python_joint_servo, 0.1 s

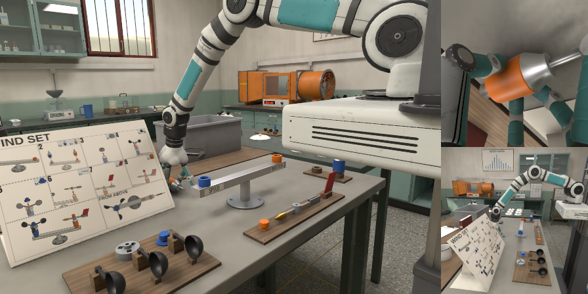R joints -13 64 76 -3 27 -80, 723 145 27, 21 2 -98, -9 100 0, 38, tips 0 -27 146, 105 -34 136, 14 23 146, -14 23 145, -108 -35 133. Torso joints 796. Base. Camera -165 608 380, 77 -60 -22, -62 -78 -3
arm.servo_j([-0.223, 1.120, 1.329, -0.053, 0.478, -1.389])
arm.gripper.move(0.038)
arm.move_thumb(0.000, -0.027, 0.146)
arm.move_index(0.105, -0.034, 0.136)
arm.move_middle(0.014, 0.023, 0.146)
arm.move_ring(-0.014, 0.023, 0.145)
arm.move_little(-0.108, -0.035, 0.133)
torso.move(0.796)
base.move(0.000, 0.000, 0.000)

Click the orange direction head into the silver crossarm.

arm.servo_j([-0.221, 1.096, 1.342, -0.051, 0.489, -1.394])
arm.gripper.move(0.023)
arm.move_thumb(0.000, 0.012, 0.115)
arm.move_index(0.102, -0.033, 0.139)
arm.move_middle(-0.005, -0.008, 0.122)
arm.move_ring(0.004, -0.007, 0.123)
arm.move_little(-0.102, -0.033, 0.138)
